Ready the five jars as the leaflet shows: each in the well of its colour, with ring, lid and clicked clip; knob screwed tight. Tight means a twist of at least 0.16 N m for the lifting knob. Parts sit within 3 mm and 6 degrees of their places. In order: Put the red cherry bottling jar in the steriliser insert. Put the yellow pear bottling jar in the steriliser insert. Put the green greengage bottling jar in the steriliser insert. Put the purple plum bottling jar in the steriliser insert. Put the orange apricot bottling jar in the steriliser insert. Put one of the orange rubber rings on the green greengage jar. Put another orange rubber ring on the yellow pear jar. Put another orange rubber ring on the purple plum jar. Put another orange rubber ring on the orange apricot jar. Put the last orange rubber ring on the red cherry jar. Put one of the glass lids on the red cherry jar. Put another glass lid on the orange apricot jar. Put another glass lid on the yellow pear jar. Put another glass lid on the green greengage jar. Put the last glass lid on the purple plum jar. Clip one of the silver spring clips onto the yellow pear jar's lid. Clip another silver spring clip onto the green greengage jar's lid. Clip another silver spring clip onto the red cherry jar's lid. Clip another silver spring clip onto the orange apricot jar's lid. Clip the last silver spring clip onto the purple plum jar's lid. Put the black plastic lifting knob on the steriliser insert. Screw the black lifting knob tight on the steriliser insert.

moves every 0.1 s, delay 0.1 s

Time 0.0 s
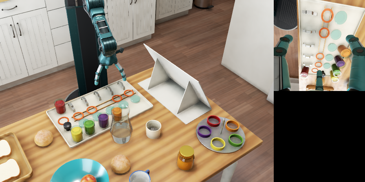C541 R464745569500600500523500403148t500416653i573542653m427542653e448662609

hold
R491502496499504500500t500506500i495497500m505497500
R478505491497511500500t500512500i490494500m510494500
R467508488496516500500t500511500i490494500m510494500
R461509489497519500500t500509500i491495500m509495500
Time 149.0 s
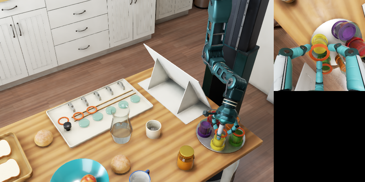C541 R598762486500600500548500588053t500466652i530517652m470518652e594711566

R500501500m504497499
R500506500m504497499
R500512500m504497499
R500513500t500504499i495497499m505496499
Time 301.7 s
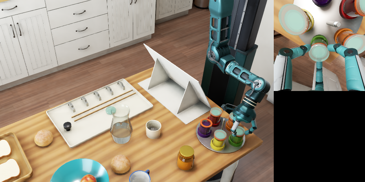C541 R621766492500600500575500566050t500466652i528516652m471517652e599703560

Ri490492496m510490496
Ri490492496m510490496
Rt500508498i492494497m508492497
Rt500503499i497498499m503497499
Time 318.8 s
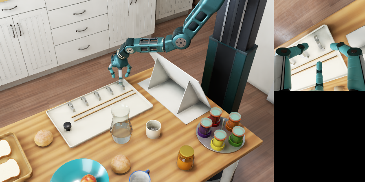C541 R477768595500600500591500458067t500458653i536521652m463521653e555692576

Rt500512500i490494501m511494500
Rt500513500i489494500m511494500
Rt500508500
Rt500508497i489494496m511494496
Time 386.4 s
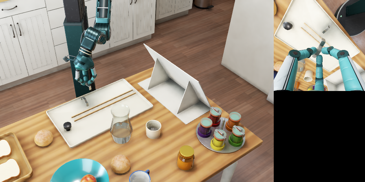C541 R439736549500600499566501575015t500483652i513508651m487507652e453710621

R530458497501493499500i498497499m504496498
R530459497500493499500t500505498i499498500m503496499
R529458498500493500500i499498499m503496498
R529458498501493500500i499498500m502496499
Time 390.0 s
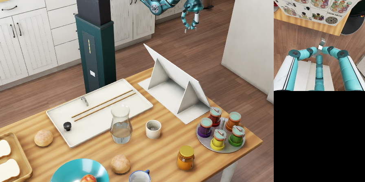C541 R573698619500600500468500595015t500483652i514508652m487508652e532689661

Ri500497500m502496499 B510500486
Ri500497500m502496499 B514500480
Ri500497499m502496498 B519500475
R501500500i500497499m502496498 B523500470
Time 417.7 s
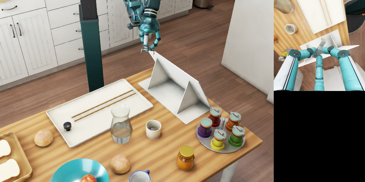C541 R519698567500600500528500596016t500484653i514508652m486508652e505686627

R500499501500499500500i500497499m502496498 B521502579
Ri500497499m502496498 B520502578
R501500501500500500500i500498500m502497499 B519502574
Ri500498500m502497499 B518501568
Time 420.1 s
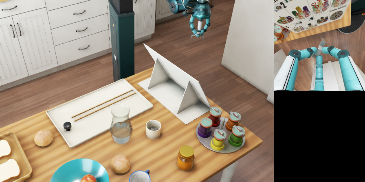C541 R580697598500600500520500598016t500484653i514508652m486508652e561686657

Ri500498500m502497499 B559496421
Ri501498500m502497499 B561495420
Ri500498500m502497499 B563495418
Ri500497499m502497498 B564495416
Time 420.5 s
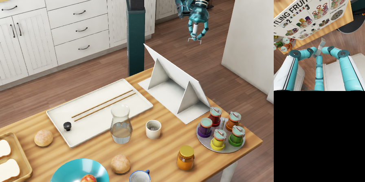C541 R576697590500600500539500592016t500484653i515508652m486508652e570686651

R500501499i500497499m502497498 B565495416
Ri500497499m502497498 B566494414
Ri500498500m502497499 B566494413
Ri500498500m502497499 B566494414
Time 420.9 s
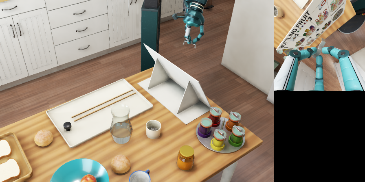C541 R567698581500600500563500577016t500484653i514508651m486508652e578686641

Ri500497499m502497499 B566494415
Ri500497499m502497499 B566494416
Ri500497499m502497499 B564494417
Ri500498500m502497499 B563495419
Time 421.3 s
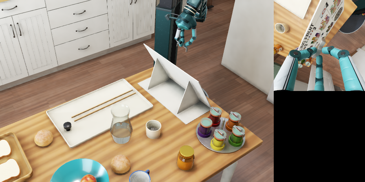C541 R557698574500600500581500558016t500484653i514508651m486508652e584686630

Ri500498500m502497499 B561495422
Ri500498500m502497499 B560495423
Ri500497500m502497499 B558495425
Ri500497500m502497499 B555495429
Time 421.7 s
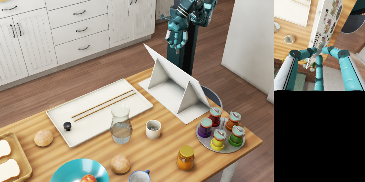C541 R547698571500600500593500537016t500484653i515508652m486508652e586686618

Ri500497499m502497498 B552496433
Ri500497499m502497498 B549496438
Ri500497499m502497498 B546496442
R500500500i500498499m502497499 B542497446
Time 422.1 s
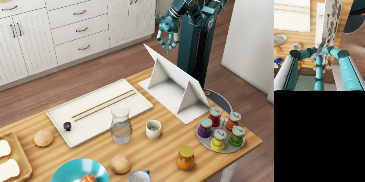C541 R538698570500600500599500517016t500484653i514508652m486508652e586686608

Ri500498499m502497499 B538497454
Ri500498500m502497500 B534498459
Ri500498500m502497499 B531498465
Ri500498500m502497499 B526498471
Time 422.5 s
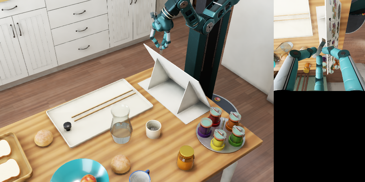C541 R530698570500600500600500501016t500484653i515508651m486508652e584686601

Ri500497499m502497498 B522499476
R500499500i500497500m502497499 B517499483
R501499500500499500500i500497500m502497499 B512499487
Ri500498500m502497499 B507499492
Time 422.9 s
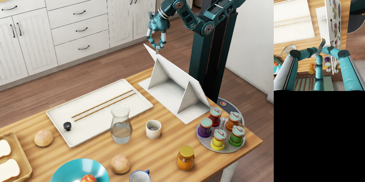C541 R527698571500600500600500493016t500484653i515508651m486508652e583686596

Ri500497499m502497498 B503499496
Ri500497499m502497498
Ri500497499m502497498
Ri500498499m502497499
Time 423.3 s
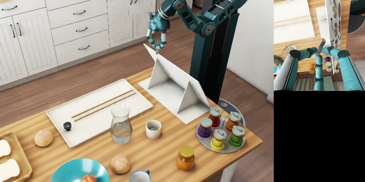C541 R527698570500600500600500492016t500484653i514508652m486508652e583686595

Ri500498499m502497499
Ri500498500m502497499
R500500500i500498500m502497499
Ri500498500m502497499
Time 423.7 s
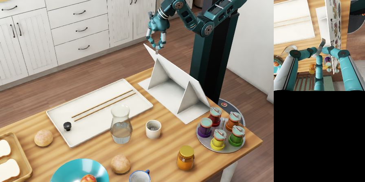C541 R526698570500600500600500492016t500484653i515508651m486508652e583686595

Ri500497500m502497499
Ri500497500m502497499
Ri500497500m502497499
R502502496500499500500i500497499m502497499 B500500500
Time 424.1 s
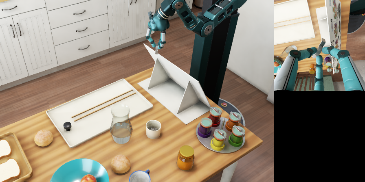C541 R526698570500600500600500492016t500484653i515508652m486508652e583686596

R506507487500497500500i500497499m502497499
R511513476500495500500i500497499m502497498
R515519465500493500500i500498500m502497499
R518522459500491500500i500498500m502497499
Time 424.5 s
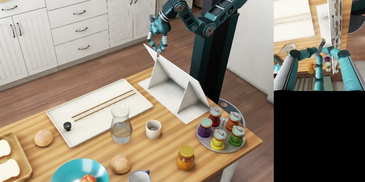C541 R529701565500600500600500496016t500484653i514508652m486508652e585688593

R520524457500491500500i500497499m502497499
R521524457499491500500i500497499m502497498
R521524459499491500500t500506497i500497499m502496498
R522525460500491500500i500497499m502496498
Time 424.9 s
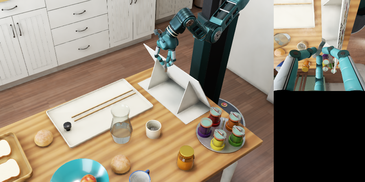C541 R537710547500600501600500509016t500484653i514508652m486508652e593691587

R523525460500491501500i499497499m503496498
R524525459499491501500i499496499m503496498
R525524460499491500500i498496499m503495498
R525524461499491500500i498496499m503495498
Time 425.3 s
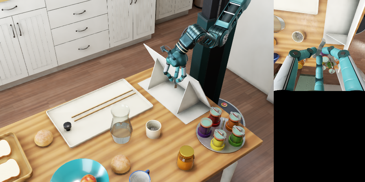C541 R547721530500600501597500522016t500484652i514508651m486508652e601692581

R526525462499490500500t500507497i499496499m503495498
R528526464499490500500i499496499m503495498
R531526467500491500500i499496499m503495498
R535527473500491500500i499496499m503495498
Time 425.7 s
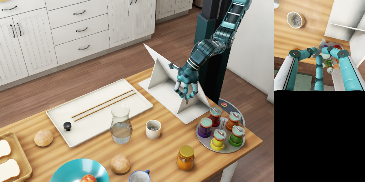C541 R559732514500600501593500536016t500484652i514508651m486508652e608691575

R539529482499491500500i499496499m503495498
R541531492499491500500i499496499m503495498
R540529498499492500500i499496499m503495499
R535526501499493500500i499496499m503495499
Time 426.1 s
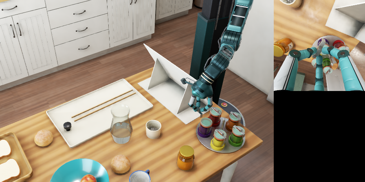C541 R575745506500600501588499548016t500484652i514508651m486508652e617696574

R526522502500495500500i499496499m503495498
R515516501i500496499m503495498
R506508500i500496499m503495498
Ri499496499m502495498
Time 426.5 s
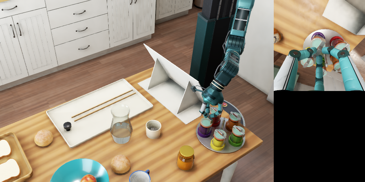C541 R586754507500600500584500554016t500484652i514508652m487508652e624704578

Ri499496499m502495498
Ri499496499m503495498
R499501500i499496499m503495498
R498506499500501500500i499496499m503495498
R497511499i499496499m503495498
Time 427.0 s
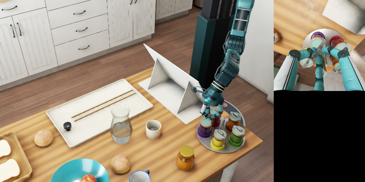C541 R587755507500600500584500554016t500484652i514508651m487508652e624704578

R498515499500501500500i499496499m503495498
R499515500i499496499m503495498
R500512500i499496499m503495498
R500507500i499496499m503495498
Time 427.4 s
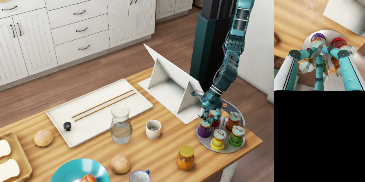C541 R586760507500600501585499553016t500484652i514508652m487508652e623703578

Ri499496499m502495498
R500504500500500500500i500496499m502495498
Ri500496499m502495498
Ri500496499m503495498
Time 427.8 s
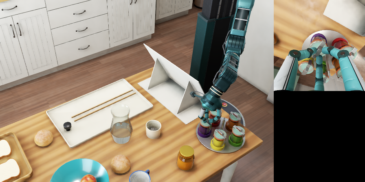C541 R586762506500600500585500553015t500484652i514508651m487508652e623703578

R500503501t500505498i500497500m502496499
R500501501t500504498i501498500m501497499
R500500500i501498500m501498499
R500499500t500503499i501499500m500498500
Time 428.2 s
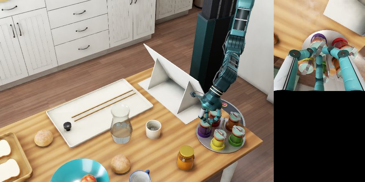C541 R586762506500600500585500553016t500483652i514508652m486508652e623703578

R500497500500501500500i501499500m500498500
R500496500i501499500m500498500
R500494500t500503499i501499501m500498500
R500494500i501499500m501498499
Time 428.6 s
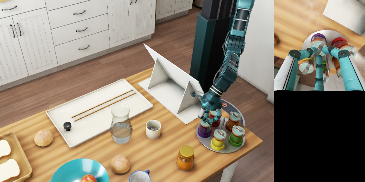C541 R586761507500600500585500552018t500483653i515509652m486508652e623703578

R500495500i500499500m501498500
Ri498499499m502499499
hold
hold
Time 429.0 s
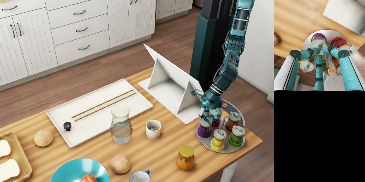C541 R586759506500600500585500552014t500486652i515508652m487507652e623703578

R501499500t500499500i501500500m499501500
Rt500491501i507504501m492505501
R500498500t500481501i515509501m484509501
R499496500t500479501i516510501m482510501
R494487498500501500500t500486500i512507500
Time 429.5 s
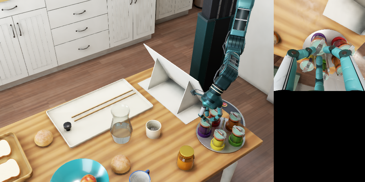C541 R586759506500600500585500552023t500480652i518510652m484509652e623703578

R488478496500502500500
R476470494500503500500
R466465494500503500500
R460462498500504500500
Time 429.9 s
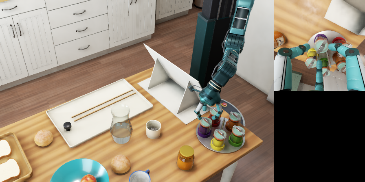C541 R582752505500600500586500551057t500463653i532518652m468518653e620698575

R460463505500505500500
R464464518500505500500
R468466529500505500500
R473468537500505500500
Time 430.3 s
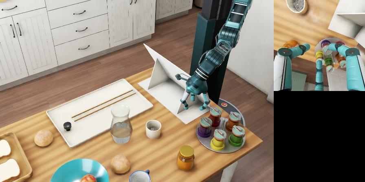C541 R564735507500600500590500544058t500463653i532519652m468519653e610688572

R476469540500506500500
R478471542501506500500
R480473544501506500500
R482473544501507500500
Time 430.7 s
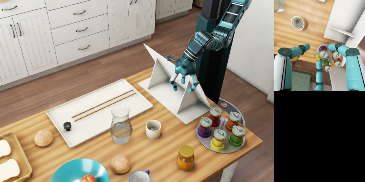C541 R554723521500600499593500538058t500463653i532519652m468519653e604692579

R485476543501507500500
R489481536501506499500
R493487526501504499500
R496492513
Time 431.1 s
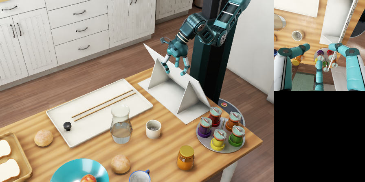C541 R546712539500600500596501529058t500463653i532519652m468518653e598694585

hold
hold
hold
hold
